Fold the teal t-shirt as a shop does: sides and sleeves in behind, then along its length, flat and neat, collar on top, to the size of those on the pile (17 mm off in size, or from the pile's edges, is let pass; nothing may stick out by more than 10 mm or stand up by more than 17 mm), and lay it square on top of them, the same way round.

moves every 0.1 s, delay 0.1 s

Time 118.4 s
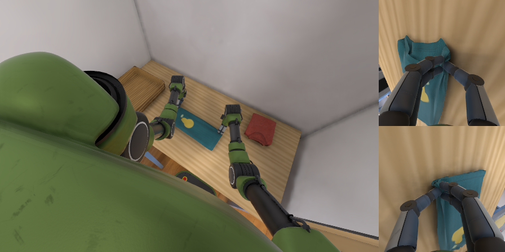C563 R558709344476591465450458424000t500490645i512503646m488503647e557643264 L480709400476591465550542575000t500511645i512496647m488496646e470645320

L504499503
L503499503
R501499499499500500500 L503499503
L502499502
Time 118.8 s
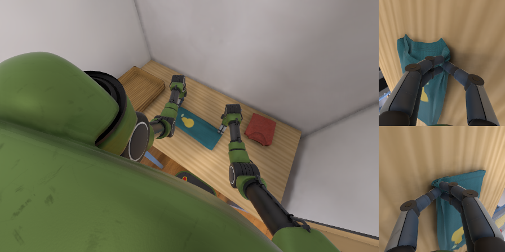C563 R558709344476591465449458425000t500490645i512503646m488503647e557643264 L481709401476591465550542575000t500511645i512496647m488496646e470644322

L502499501
L501499500
hold
hold
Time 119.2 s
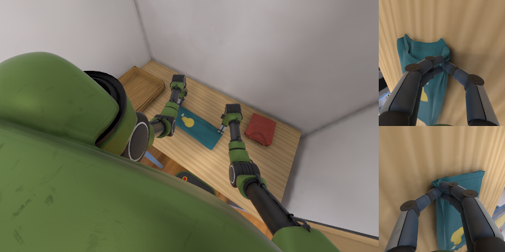C563 R558709344476590465449457425000t500490645i512503646m488503647e557642265 L482709402476591465550542575000t500511645i512496647m488496646e471643323

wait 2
R500498498501500500500 L499498498
R499496496501500499500 L498496496501500499500
R498494494502501499500 L497493495
R496491492503501498500 L496490492503501498500
R495488490503501498500 L495487491503502498500
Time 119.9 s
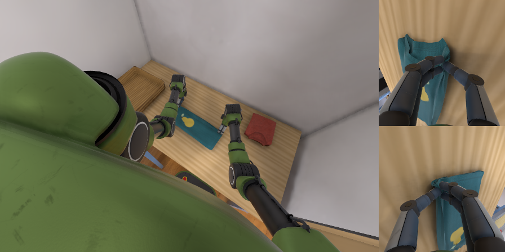C563 R557708343477591466449459425000t500490645i512503646m488503647e557643263 L481709401477591466551541576000t500511645i512496647m488496646e470644321

R493485487504501497500 L493484488504502497500
R492482485505502497500 L492482486505502497500
R492481484505502496500 L491481484505502497500
R491481484505502496500 L490480485505502497500
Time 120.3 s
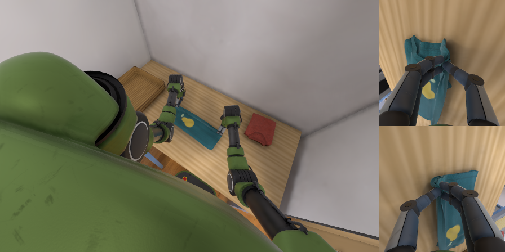C563 R555704340479593471446464424000t500490645i512503646m488503647e555647256 L479704398480593470554536576000t500511645i512496647m488496646e468648315

R491481484505502496500 L491479485505502496500
R491481484505502497500 L491480485505502496500
R491481484504501497500 L491480484504501496500
R491481484504501497500 L490480485504500497500
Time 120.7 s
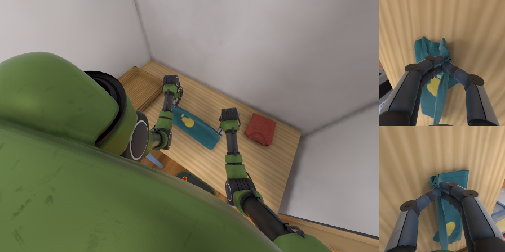C563 R552697335483596477443472423000t500490645i512503646m488503647e553651249 L476697393483596477557528577000t500511645i512496647m488496646e466651307

R491481484504500497500 L491480485504500497500
R491481484504500497500 L490481485504500497500
R491481484504500497500 L491481485504500497500
R491481484504500497500 L491481484504500497500
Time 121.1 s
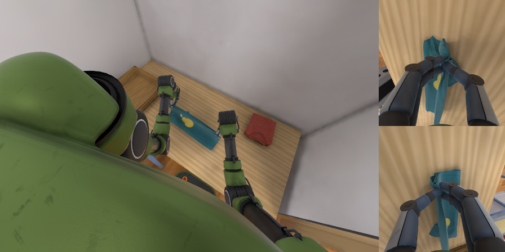C563 R549691330487598483441478422000t500490645i512503646m488503647e552653242 L473690389487598482558522578000t500511645i512496647m488496646e464653301

R491481484504500497500 L491480485504500497500
R491481484504500497500 L490480485504500497500
R490481484504500497500 L490480485504500497500
R490481484504500496500 L490481485505500497500
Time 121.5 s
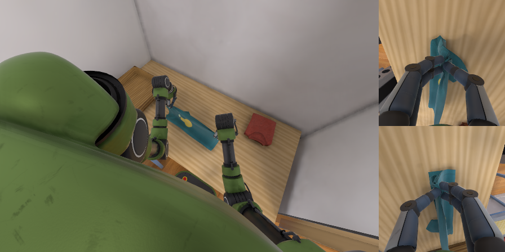C563 R546684326490599488441485421000t500490645i512503646m488503647e551654237 L470684384491599487559516579000t500511645i512496647m488496646e463655296

R491481484504500496500 L491481484505500497500
R491481484504500497500 L491481484504500497500
R492480486504500497500 L492480485504500497500
R493480488504500497500 L492480487504500497500
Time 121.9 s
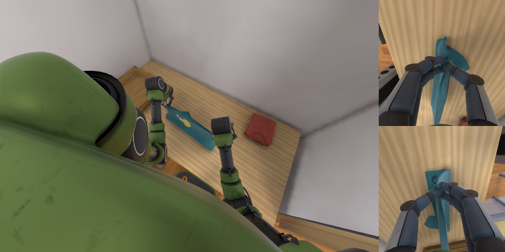C563 R542678321495600493440491420000t500490645i512503646m488503647e551655233 L467677379495600493560509580000t500511645i512496646m488496646e462656290

R496481491504500497500 L493481489504500497500
R498483494504500497500 L494483491503500497500
R499486497503500498500 L497486493503500498500
R499489498502500498500 L498489495
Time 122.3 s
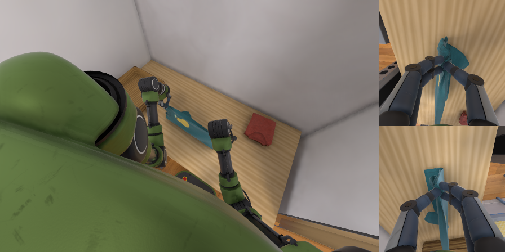C563 R540671318498600498440498420000t500490645i512503646m488503647e550656231 L464671376499600498560502580000t500511645i512496646m488496646e461656287

R500493499 L499492497501500499500
R500496498 L499495498
R501498498
hold
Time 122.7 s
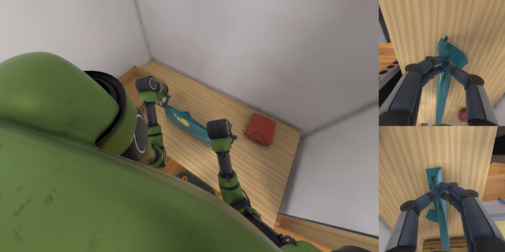C563 R540668318500600500440500420000t500490645i512503646m488503646e550655231 L463668375500600499560500580000t500511645i512496646m488496646e461656287

L500499499501500500500
hold
hold
hold
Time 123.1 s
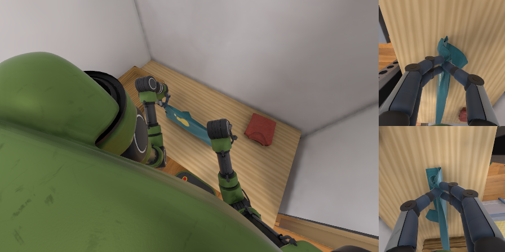C563 R540668318500600500440500420000t500490645i512503646m488503647e550655231 L463668375500600500560500580000t500511645i512496646m488496646e461656287

hold
R500499499
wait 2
R501500498
R501502498 L501501499499500501500
R501503498500500501500 L501502500
R500505499499501501500 L502504500499500501500
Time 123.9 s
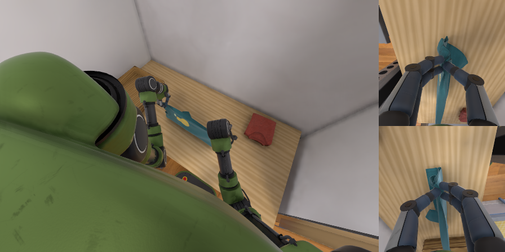C563 R540669318500600500440500420000t500490645i512503646m488503647e550655231 L463669375500600499560501580000t500511645i512496646m488496646e461656287

R500506499498501502500 L502506501498500502500
R500508499497501502500 L503508502498501502500
R500510499497501503500 L503510503497501503500
R502512501497501503500 L504512504497501503500
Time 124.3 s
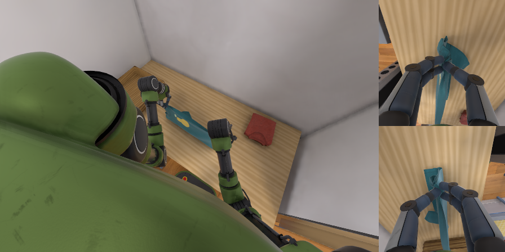C563 R540671318498600497439496421000t500490645i512503646m488503647e550655231 L464671376498600497561504579000t500511645i512496646m488496646e461656288

R503513504497501503500 L505513506497500503500
R506513507497500503500 L507513508497500503500
R507513509497500502500 L507513510497500503500
R508513509497500502500 L508512510497500502500
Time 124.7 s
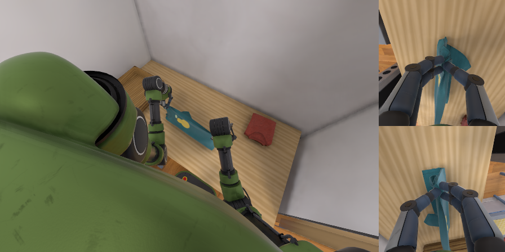C563 R541676320494600493439491421000t500490645i512503646m488503647e550655233 L466676378494600493561509579000t500511645i512496646m488496646e462656290

R508513510497500502500 L507512510497500502500
R508513510497500503500 L508512510498500502500
R508513510497500503500 L508512511498500502500
R508513510 L508513511498500502500
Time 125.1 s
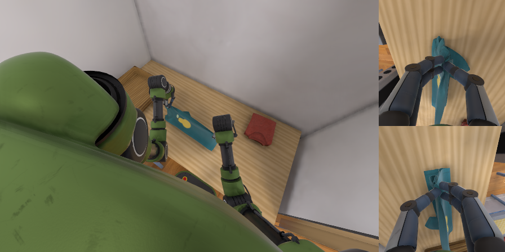C563 R544681323491599489439486422000t500490645i512503646m488503647e551655236 L469681382491599489560514578000t500511645i512496646m488496646e462655294

R508512510498500502500 L508513511497500502500
R508513510497500502500 L508512510497500503500
R508513510497500502500 L507512510497500503500
R509513511497500502500 L508512510498500503500
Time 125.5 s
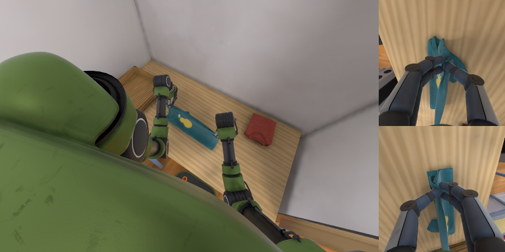C563 R547686328488598485440481423000t500490645i512503646m488503647e551653240 L471686386488598485560520578000t500511645i512496647m488496646e463654299

R509513510498500503500 L508512511498500502500
R508513510497500503500 L508513510497500502500
R508512510 L508512511497500502500
R508512511497500502500 L508513511497500502500
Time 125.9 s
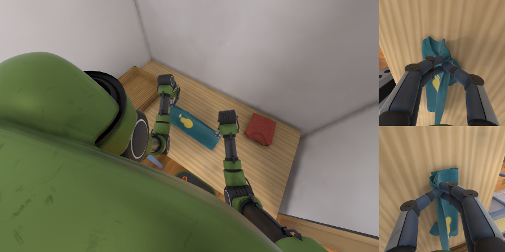C563 R549690331485597482441477423000t500490645i512503646m488503647e552652243 L474690390486597481559523577000t500511645i512496647m488496646e464653302

R508513510497500502500 L508512511498500502500
R508513511497500503500 L507512510498500502500
R508513510498500502500 L508512510498500503500
R509512510498500502500 L508512510497500503500
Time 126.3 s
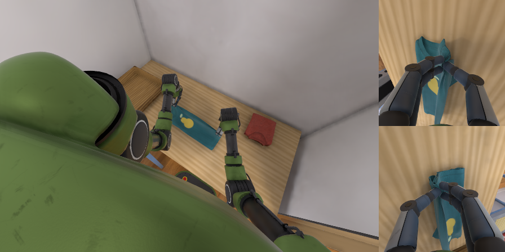C563 R552695335483596478441472424000t500490645i512503646m488503647e553651248 L476695394483596478559528576000t500511645i512496647m488496646e466651307

R509513510498501502500 L508513510
R509512510498501502500 L508512511498500502500
R508512511498500502500 L508512511
R508512510 L507511511498500501500
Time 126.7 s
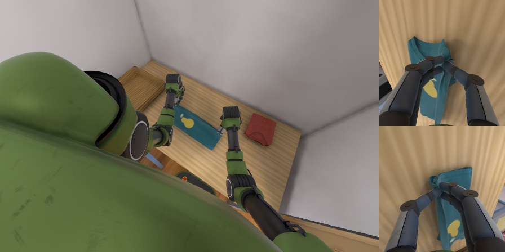C563 R554700339480595475442468425000t500490645i512503646m488503647e554649253 L479700398480595475558532575000t500511645i512496647m488496646e467649312

R508512511499500501500 L507512510498500501500
R508512510499500501500 L507511510
R508511510498500501500 L507511509499500502500
R507511508 L507510508
